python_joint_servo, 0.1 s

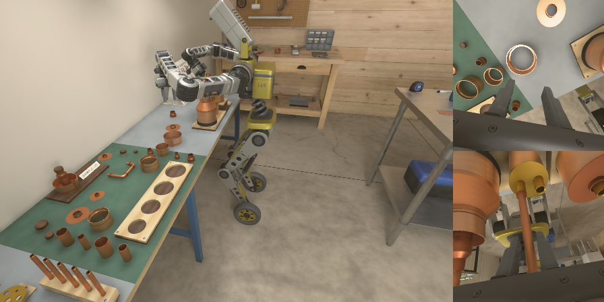R joints 97 27 -89 100 -44 104 79, 292 -71 254, -64 0 -77, 0 -100 0, 25. L joints 104 62 -85 109 -78 104 5, 398 280 265, 0 0 -100, -70 -72 0, 43. Torso joints 364. Base. Camera -195 1324 720, 22 -79 -57, -97 -25 -2
right.servo_j([1.701, 0.473, -1.547, 1.741, -0.763, 1.808, 1.379])
right.gripper.move(0.025)
left.servo_j([1.815, 1.088, -1.478, 1.911, -1.357, 1.820, 0.084])
left.gripper.move(0.043)
torso.move(0.364)
base.move(0.000, 0.000, 0.000)

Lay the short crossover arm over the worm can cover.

right.servo_j([1.715, 0.459, -1.539, 1.700, -0.751, 1.837, 1.370])
left.servo_j([1.797, 1.127, -1.477, 1.900, -1.378, 1.797, 0.049])
